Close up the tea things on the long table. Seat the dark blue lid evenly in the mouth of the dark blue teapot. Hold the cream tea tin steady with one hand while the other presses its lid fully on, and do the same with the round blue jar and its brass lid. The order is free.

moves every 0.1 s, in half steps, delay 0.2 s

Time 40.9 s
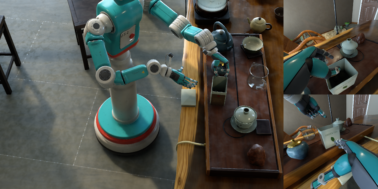C551 R537855557574546549556499417064t510479573i514583573m503584574r492583572l480580558e445843550 L572835539495575434402507516013t510485582i510452582m504471549r494474543l486474539e532831610

R439502453496482506500
R451500454497488503500e471480498
R459498459497488503500e478518505
R458500460497484503500
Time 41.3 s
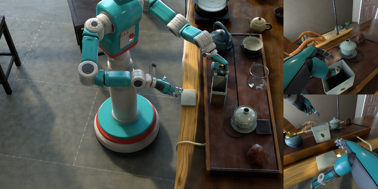C551 R521856544564551558567499426064t510479573i514583573m503584574r492583572l480580558e434833547 L571835538495575434402508516013t510485582i510452582m504471549r494474543l486474539e532830610

R453500451495480504500
R453500451497482503500
R464500464498486501500
R477500480498490501500
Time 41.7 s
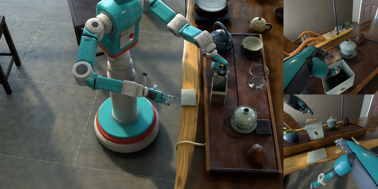C551 R513856535556553563575500434064t510479573i514583573m503584574r492583572l480580558e431838549 L571835538495575434402508516013t510485582i510452582m504471549r494474543l486474539e532830610

R490498493
R498498501
hold
hold
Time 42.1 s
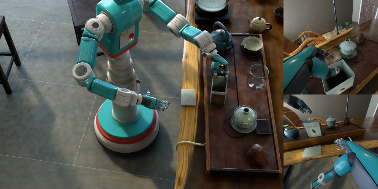C551 R509857530552554566578500438064t510479573i514583573m503584574r492583572l480580558e431838549 L571835538495575434402508516013t510485582i510452582m504471549r494474543l486474539e532830610

hold
hold
R502498505 L498500510
R503500507 L499500512
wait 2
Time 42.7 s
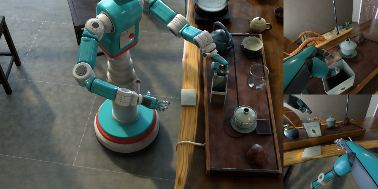C551 R509857530552554566578500438064t510479573i514583573m503584574r492583572l480580558e432838549 L571836539495575434402508516013t510485582i510452582m504471549r494474543l486474539e532831610

hold
Lt500501501i500499501
Lt500509501i500489500m500499504r500500503l501500501
Lt500521499i500477496m499484522r499496516l501502508
Lt500531494i503467490m498458527r497472532l498488526
Lt499529490i504471488m499448518r496446525l495460526
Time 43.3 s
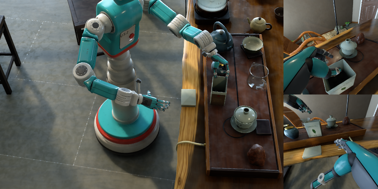C551 R509857531552554566578500438064t510479573i514583573m503584574r492583572l480580558e432838549 L572836539495575434402508516028t510493583i510442582m504470556r494474548l486475541e532831610

Lt500520489i502482491m500454500r498444508l492444508
Lt500510491i502492495r501466495l494454490
Lt501505495r502488495l498477486
Lr501494496
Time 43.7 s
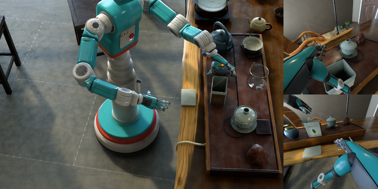C551 R509857531552554566578500438064t510479573i514583573m503584574r492583572l480580558e432838549 L572836539495575434402508516063t509523572i513413571m503415572r491418572l479424562e532831610

L496502506t500496504i500506505m500505504r500503503l502502503
L496512506t500496504m500505504l502503503
L497526508497500499500i500507505m500505504l502504504
L497540508t500498502i500506504m500505504r500504503l501504504
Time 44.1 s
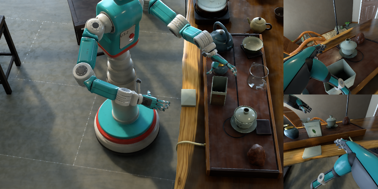C551 R509857531552554566578500438064t510479573i514583573m503584574r492583572l480580558e432838549 L571837539495575434402508516063t510521574i514417575m503416574r491419573l481421559e532832611

L496548506497500499500t500498501i500504502m500505503
L496544506t500498501
L496534506t500497502m500502501
L498520505t500498501i500502501
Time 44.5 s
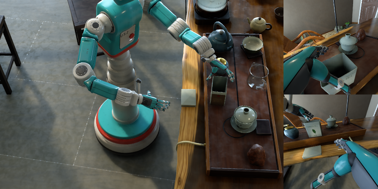C551 R509857531552554566578500438064t510479573i514583573m503584574r492583572l480580558e432838549 L571847539495574433402509516063t510519575i514422577m503422578r492421576l481424562e532839612

L498510505t500494503i500505502m500502501
Lt500494503m500503501
Lt500501499i500498499m500499500l499499500
Lt500500501i500501501m500504502r500505503
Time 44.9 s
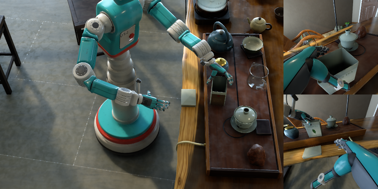C551 R509857531552554566578500438064t510479573i514583573m503584574r492583572l480580558e432838549 L571849539496574433402509516063t510514578i514426579m503423578r492422576l482423561e532841613

Lt500498501m500504503
Lt500497501i500504502r500505503
Lt500496502i500503503m500504503r500505503
Lt500498501i500503502m500505502r500505502
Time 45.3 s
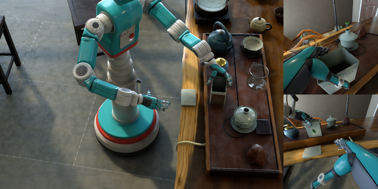C551 R509857531552554566578500438064t510479573i514583573m503584574r492583572l480580558e432838549 L571849539496574433402509516063t510512579i513427580m503427581r492426578l481423561e532841613

Li500503502m500506501r500506501
Lt500494502i500505502m500506500r500506500
Lr500505500
Li500504501m500505500r500505500
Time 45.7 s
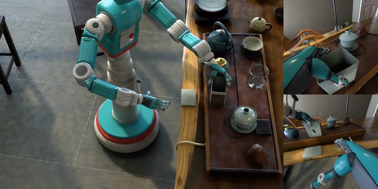C551 R509857531552554566578500438064t510479573i514583573m503584574r492583572l480580558e432838549 L571849539495574433402509516063t510510580i513431582m503433583r492433580l481423561e532841613

Li500505500m500505500r500505500
Lt500503499i500501500m500505500r500505500
Lt500496501m500501500r500501500
Lt500486502i500504501m500501500
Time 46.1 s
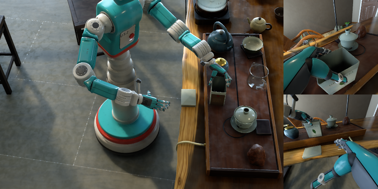C551 R509857531552554566578500438064t510479573i514583573m503584574r492583572l480580558e432838549 L571849539496574433402509516061t510508581i513436583m503437583r492438580l481423561e532841613

Lt500478503i500509502m500502500r500501500
Lt500482502m500504500
Lt500482502i500512501m500510500r500504500
Li500514500
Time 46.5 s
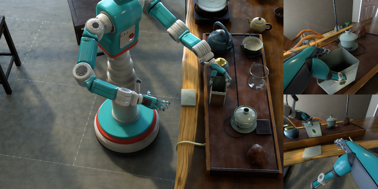C551 R509857531552554566578500438064t510479573i514583573m503584574r492583572l480580558e432838549 L571849539496574433402509516057t510503582i514435583m503436583r491437580l481423561e532841613

Lt499483501i500513500
L498500505i500510500m500508499
hold
L498494505
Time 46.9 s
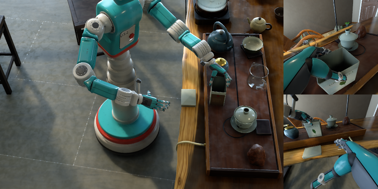C551 R509857531552554566578500438064t510479573i514583573m503584574r492583572l480580558e432838549 L571849539496574433402509516056t510503582i514437583m503437583r491437580l481423561e532841613

L497488508
L488482512498502501500t499482502r501504501
L474480521498506501500
L456480533499508498500
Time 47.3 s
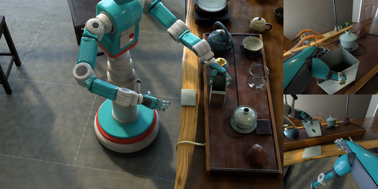C551 R509857531552554566578500438064t510479573i514583573m503584574r492583572l480580558e432838549 L570847540495574433402508517057t510503582i514437583m503437582r491437580l481423561e532841613

L439484545499508498500e514536535
L428492555500508500500r500503500e515540544
L425498563500510500500e508542542
L440500571500510500500
